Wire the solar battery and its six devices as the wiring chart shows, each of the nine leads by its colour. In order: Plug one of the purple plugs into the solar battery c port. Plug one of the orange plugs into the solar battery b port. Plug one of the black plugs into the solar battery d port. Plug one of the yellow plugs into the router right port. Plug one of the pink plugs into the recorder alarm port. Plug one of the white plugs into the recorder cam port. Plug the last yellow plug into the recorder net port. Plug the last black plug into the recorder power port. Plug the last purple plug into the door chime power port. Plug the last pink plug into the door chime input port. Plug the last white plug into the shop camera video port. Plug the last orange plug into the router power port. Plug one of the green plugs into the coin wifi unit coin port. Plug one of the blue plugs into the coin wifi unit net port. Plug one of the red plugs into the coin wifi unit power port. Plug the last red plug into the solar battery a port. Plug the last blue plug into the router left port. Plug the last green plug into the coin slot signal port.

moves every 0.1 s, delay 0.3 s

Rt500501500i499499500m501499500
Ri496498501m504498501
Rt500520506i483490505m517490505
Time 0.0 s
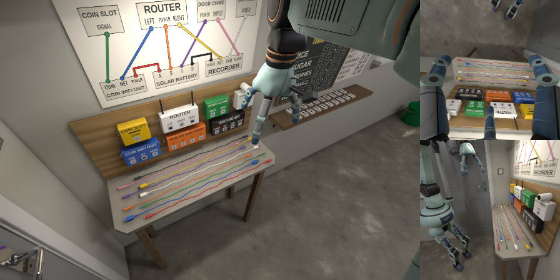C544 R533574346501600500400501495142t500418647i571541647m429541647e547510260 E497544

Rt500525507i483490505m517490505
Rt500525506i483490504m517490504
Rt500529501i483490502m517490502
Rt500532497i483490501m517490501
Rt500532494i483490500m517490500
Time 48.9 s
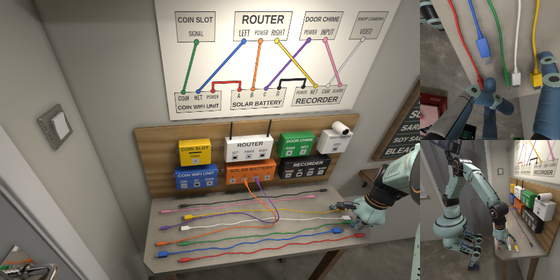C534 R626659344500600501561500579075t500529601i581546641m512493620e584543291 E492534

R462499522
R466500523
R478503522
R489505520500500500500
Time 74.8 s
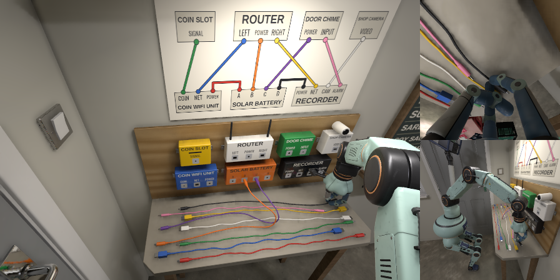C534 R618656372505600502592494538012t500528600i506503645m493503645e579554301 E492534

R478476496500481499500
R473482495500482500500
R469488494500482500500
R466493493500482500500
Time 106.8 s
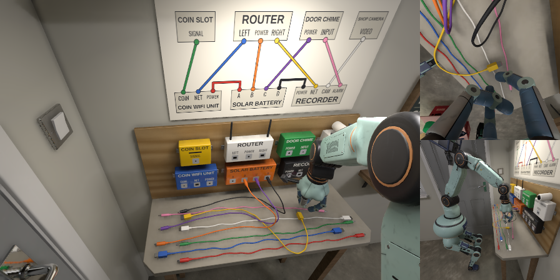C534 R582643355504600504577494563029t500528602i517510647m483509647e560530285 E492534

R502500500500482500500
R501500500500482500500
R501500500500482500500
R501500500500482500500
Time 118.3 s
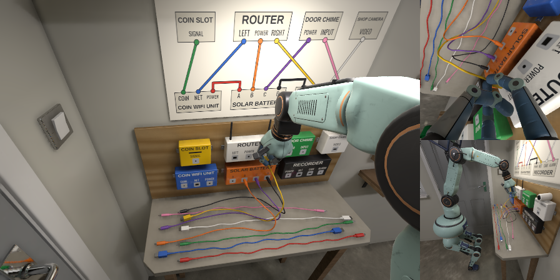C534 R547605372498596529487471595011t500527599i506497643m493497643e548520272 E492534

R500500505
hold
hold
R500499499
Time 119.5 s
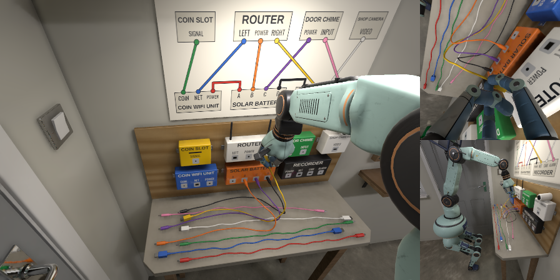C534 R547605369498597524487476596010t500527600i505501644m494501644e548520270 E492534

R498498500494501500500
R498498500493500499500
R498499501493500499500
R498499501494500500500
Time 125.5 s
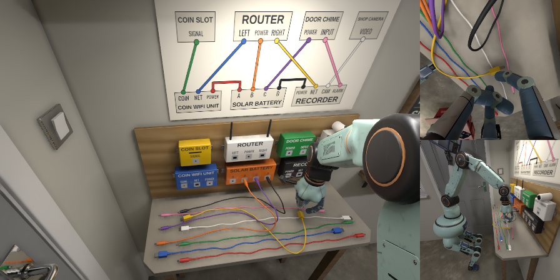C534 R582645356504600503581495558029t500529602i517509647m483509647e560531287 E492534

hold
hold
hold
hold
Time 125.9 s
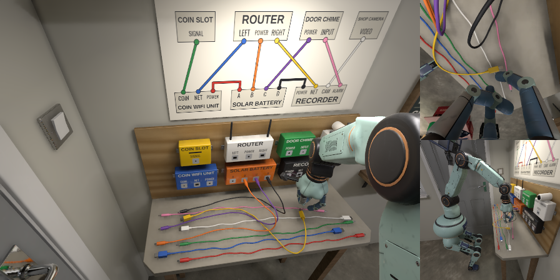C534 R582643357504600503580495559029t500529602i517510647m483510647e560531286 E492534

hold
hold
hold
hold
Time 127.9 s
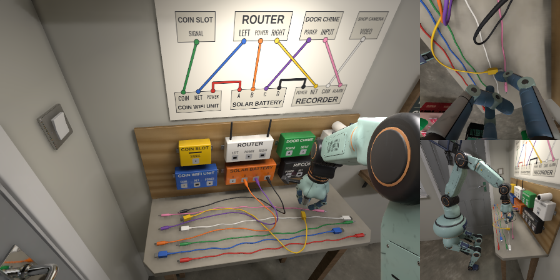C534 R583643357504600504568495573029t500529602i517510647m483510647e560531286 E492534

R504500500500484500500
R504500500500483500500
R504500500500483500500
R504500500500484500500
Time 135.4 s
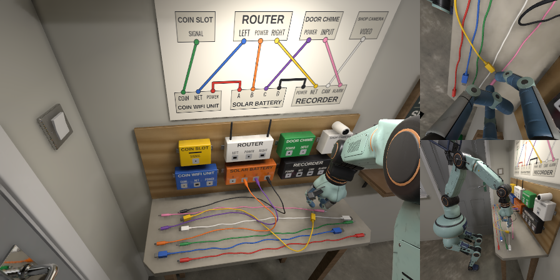C534 R595643355501600505507495600028t500529602i516510647m484509646e566532286 E492534

R498503501500497500500
R495507503500494500500
R493510504500491500500
R492512505500489500500
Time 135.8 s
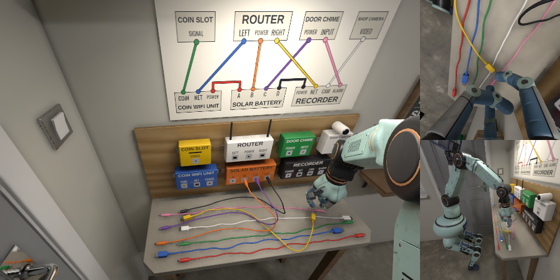C534 R595643355501600505507495600028t500528602i516510647m484509646e566532286 E492534

R493511504500490500500
R495508503500493500500
R497504502500496500500
hold
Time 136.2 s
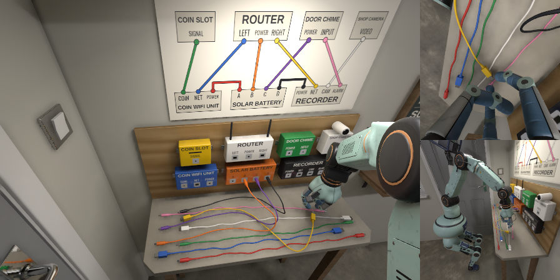C534 R592647357500600505494495600028t500529602i516510647m484509646e566534288 E492534

hold
hold
Ri493496500m507496500
hold
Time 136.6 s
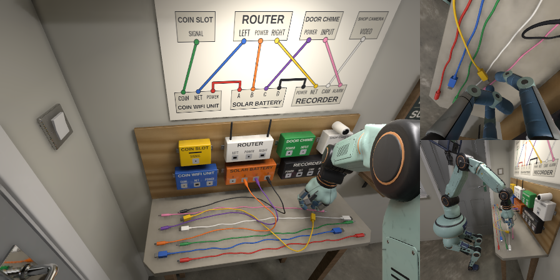C534 R591649358500600505487495599028t500529602i516510647m484509646e566535290 E492534

Ri493496500m507496500
Ri495497499m505497500
hold
Ri498499500
hold
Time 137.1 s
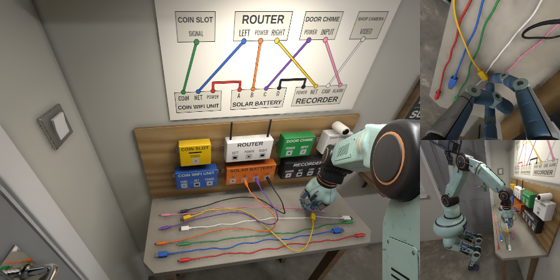C534 R591649358500600505487495599018t500528602i510506647m490506647e566535290 E492534

Rt500499498
hold
Rt500499498
Rt500500499
hold
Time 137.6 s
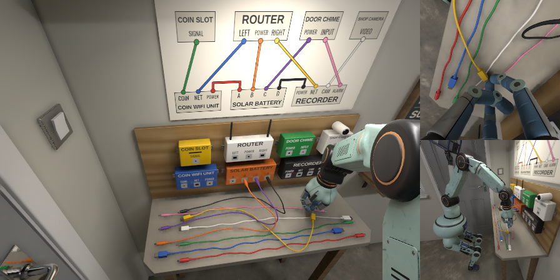C534 R591649358500600505487495599014t500528601i508504647m493504647e566535290 E492534

R500502500t500500501
R500508500
R499515499t500500502
R500517499501500500500t500501502
R500516500t500501501
R502512499t500500498
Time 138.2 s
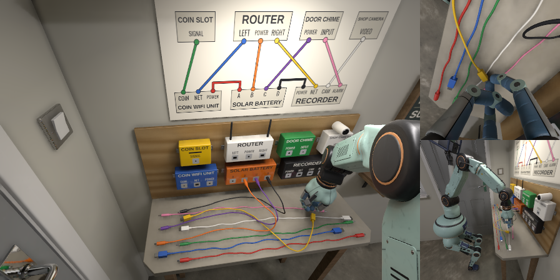C534 R591651358500600505487495599014t500528601i508504647m493504647e566536290 E492534

R504507498
R509502496
R512500495
R513499495
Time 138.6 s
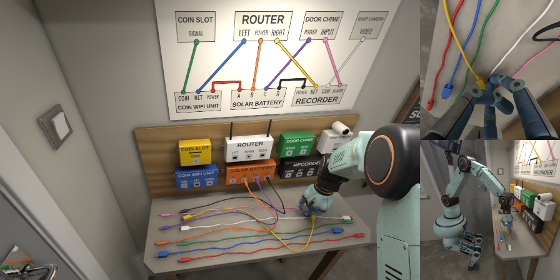C534 R591657357499600505487495599014t500528602i508504647m493504647e567538293 E492534

R513498494t500500501
R512495494
R510492496t500500502
R506487498
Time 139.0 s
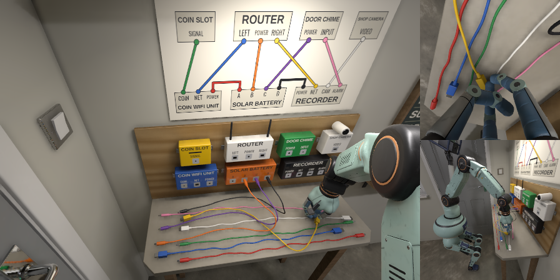C534 R596658356500600506487494599014t500528600i508504647m493504647e569538292 E492534

R501482499
R499481500t500500498
R500484500
R500491500
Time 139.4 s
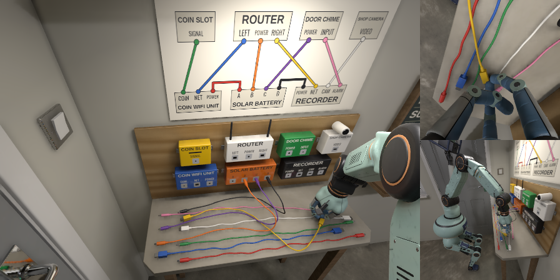C534 R600654354499600506487494599014t500528602i508504647m493504647e570537290 E492534

hold
hold
Rt500500501
Ri507504500m493504500
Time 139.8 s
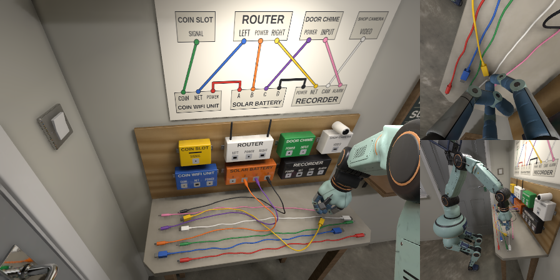C534 R600648354500600506487494599014t500528600i508504647m493504647e569534287 E492534

Rt500500502
Ri507504500m493504500
Ri505503500m495503500
Rt500500498
Rt500500497
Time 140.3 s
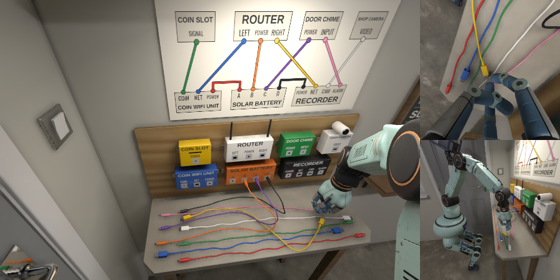C534 R600648354500600506487494599020t500528601i512507647m489506647e569534287 E492534

hold
hold
Rt500500501
hold
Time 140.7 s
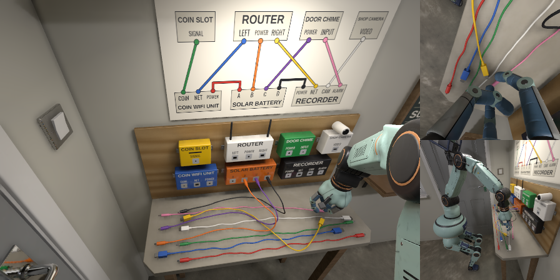C534 R600648354500600506487494599027t500528600i516509647m484509647e569534287 E492534

Rt500500502
Rt500500502
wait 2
R501499500500503501500
R502498499500506501500
R503497498500510500500
R503495498500514500500
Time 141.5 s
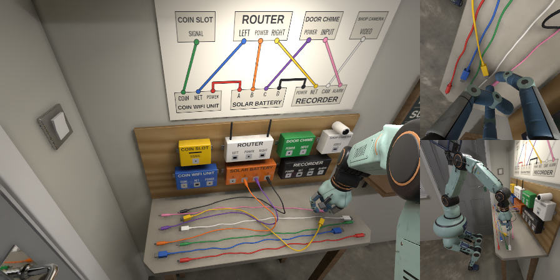C534 R600648354499600506488494599028t500528602i517510647m484509647e569534287 E492534

R503494498499516500500
R504495497499517500500
R504495497500517500500
R503495497500515500500
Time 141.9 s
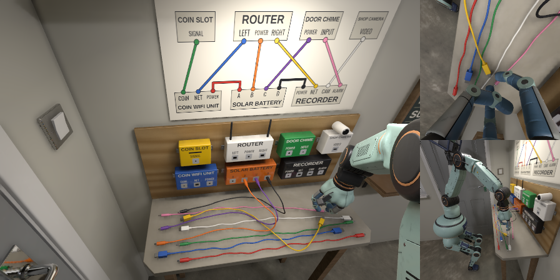C534 R601646353500600506505494600028t500528602i517510647m484509647e569533287 E492534

R502496498500511500500
R501497499500508500500
R501499500500504500500
R500500500
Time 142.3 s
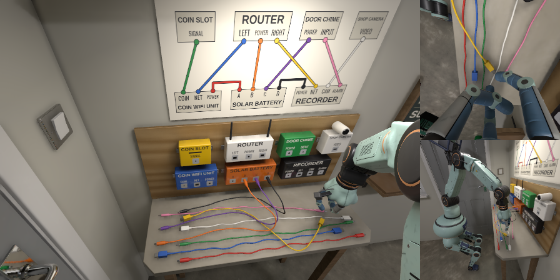C534 R602644352501600505528495596028t500528602i517510647m484509647e569532285 E492534

hold
hold
R499501501500497500500
R498503501500494500500
R496505502500490500500
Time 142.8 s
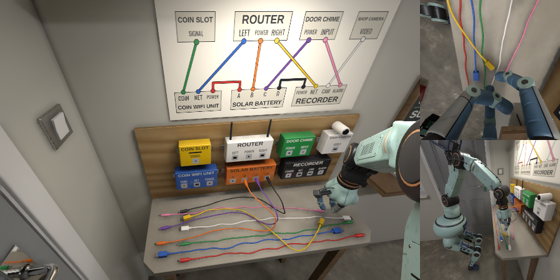C534 R603643351501600505533495594028t500528602i517510647m484509647e569532285 E492534

R495506503500486500500
R494507504500484500500
R494507504500484500500
R495507503500484500500
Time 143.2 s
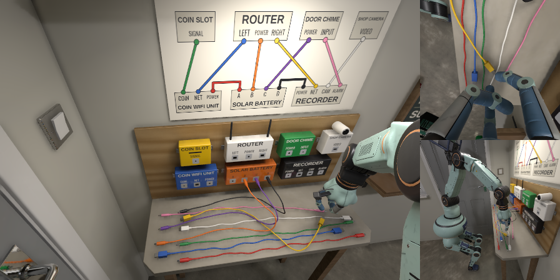C534 R602644352501600505525495597028t500528602i517510647m484509647e569532286 E492534

R495507503500485500500
R495506503500488500500
R497504502500492500500
R499502500500496500500
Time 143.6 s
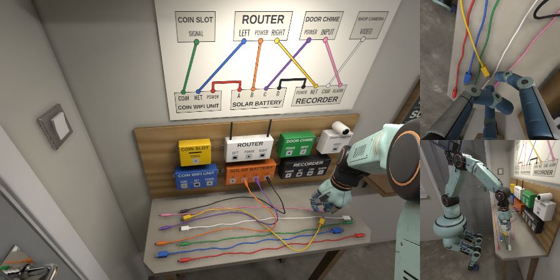C534 R599647354500600505501495600028t500528602i517510647m484509647e569534287 E492534

hold
hold
hold
Ri493496500m507496500
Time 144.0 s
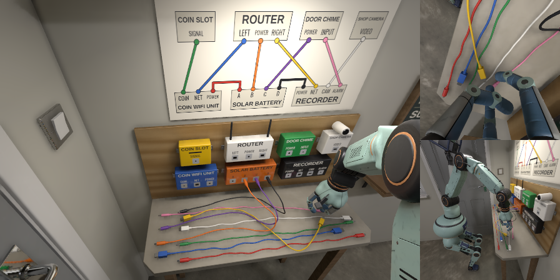C534 R598649354499600505487495599028t500528602i517510647m484509647e568535289 E492534

hold
Ri492496500m507496500
Ri495497499m505497499
hold
Rm502499500
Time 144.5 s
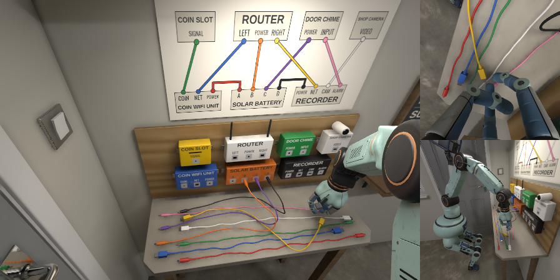C534 R598649354499600505488495599020t500528602i511507647m489506647e568535289 E492534

Ri499499500
hold
Rt500500498
hold
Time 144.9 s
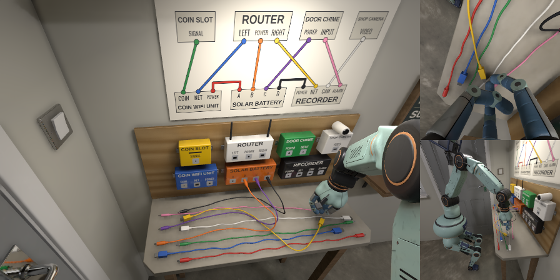C534 R598649354499600505488495599014t500528602i508504646m492504647e568535289 E492534

Rt500500498
hold
R500501500
R500508500t500500501
R499515500500499499500t500500502
R500517501t500500502
R500516500t500500502
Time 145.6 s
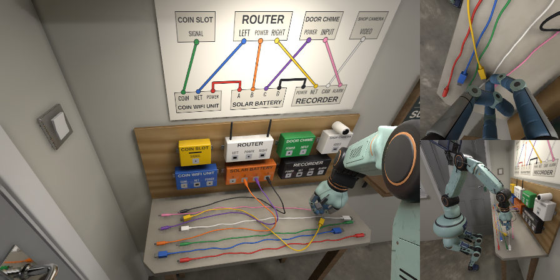C534 R598650354499600505488495599014t500528600i508504647m492504647e569535289 E492534

R502512498501500500500t500500501
R504507497t500500498
R507502494
R510500491
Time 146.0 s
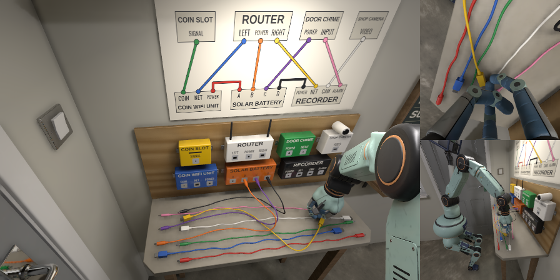C534 R598657354500600505487495599014t500528602i508504647m492504647e569538291 E492534

R511498491
R511498491
R509496492t500500501
R507492493
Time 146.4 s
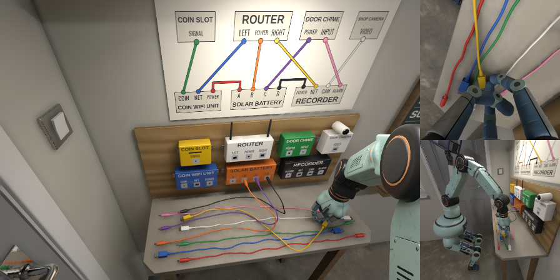C534 R601658351500600506487494599014t500528600i508504647m493504647e571538291 E492534

R505486496t500500502
R502482499
R500481500
R499484500t500500498
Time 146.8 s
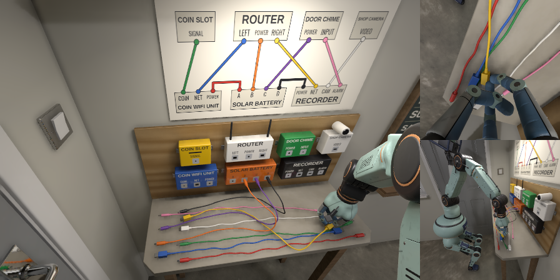C534 R605655348500600506487494599014t500528601i508504647m493504647e572536289 E492534

R500491500
R500497500
hold
hold
